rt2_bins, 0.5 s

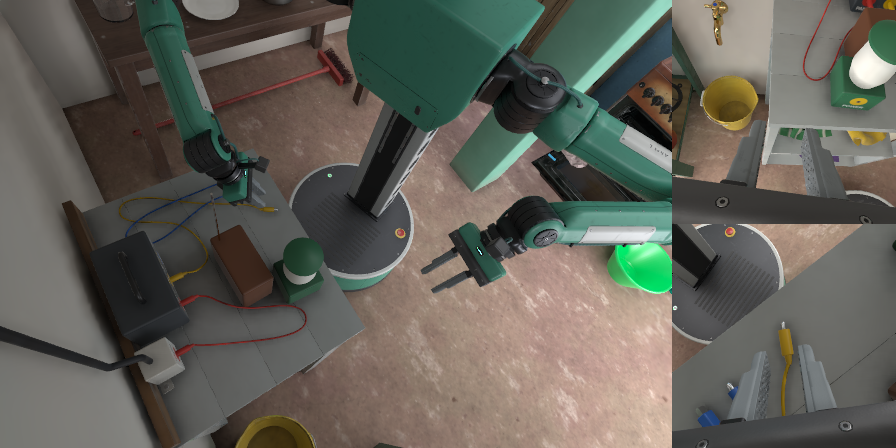R 486 -94 66, -34 37 -87, 73 69 0, 25. L 447 332 239, 64 -29 -71, -42 -91 0, 31. Base. Camera 833 242 923, -44 -16 -88, -63 76 18

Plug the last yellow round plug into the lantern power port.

0 125 131 113 128 128 128 198 128 128 128 128 128 128 184 128 128 128
